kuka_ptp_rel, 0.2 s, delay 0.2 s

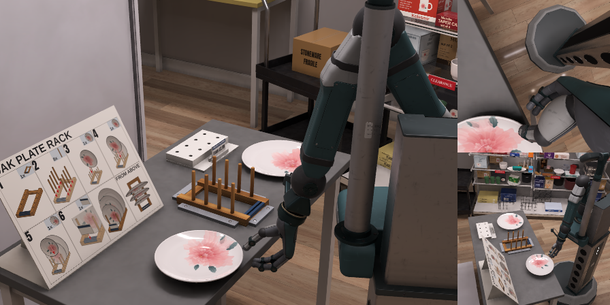R joints -97 22 145 -8 -169, 34 390 39, 1 85 -53, -8 -53 -85, 29, tips 15 24 124, 23 68 125, 7 67 125. Torso joints 599. Base. Camera -1222 312 939, 89 10 -45, 11 -99 0

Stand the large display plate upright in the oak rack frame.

PTP_REL {A1 4.50, A2 -5.85, A3 -3.27, A4 10.96, A5 6.90}
GRIP(26.3)
